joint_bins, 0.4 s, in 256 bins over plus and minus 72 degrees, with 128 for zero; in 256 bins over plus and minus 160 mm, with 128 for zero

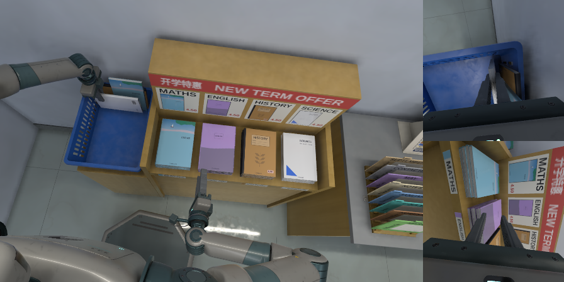R joints 22 54 -95 134 131 80 18, 416 -212 246, 90 11 -42, 43 -14 89, 39. L joints 71 33 -107 61 86 -56 -51, 698 325 129, 4 1 -100, 99 11 5, 12. Torso joints 870. Base. Camera 194 -207 1248, 35 -1 -94, 21 -97 9

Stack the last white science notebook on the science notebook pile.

121 120 128 124 108 136 136 79 146 145 123 170 122 118 152 0 128 128 128 128
